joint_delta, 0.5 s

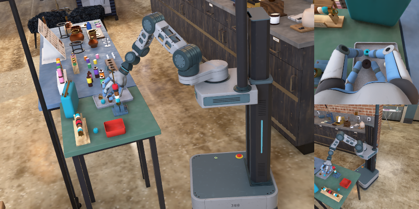R joints -32 74 47 103 -40 5 84, 688 -68 56, 66 26 -71, -21 -84 -50, 36, tips 0 -25 155, 21 0 153, 0 30 156, -31 0 157. Torso joints 572. Base. Camera 173 1872 1013, 10 -87 -47, -99 -5 -12

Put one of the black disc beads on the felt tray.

R499497497498502502506525t500482503i521500504m500512501r489500501 B500500500
